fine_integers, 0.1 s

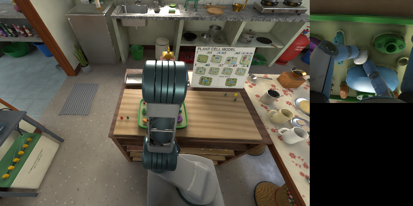R 422 108 55, 7 -7 -100, 69 73 0, 19, tips 0 -20 157, 111 0 148, 0 18 158, -116 0 145. Base. Camera 14 163 742, 60 0 -80, 0 -100 0
42157,10769,5505,11289,28306,-528,1892,0,-2010,15723,11131,0,14784,0,1782,15759,-11648,0,14477,0,0,0

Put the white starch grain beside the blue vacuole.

42158,10780,5896,11289,28306,-526,2445,0,-2245,15719,11331,0,14584,0,2182,15759,-11748,0,14377,0,2,2
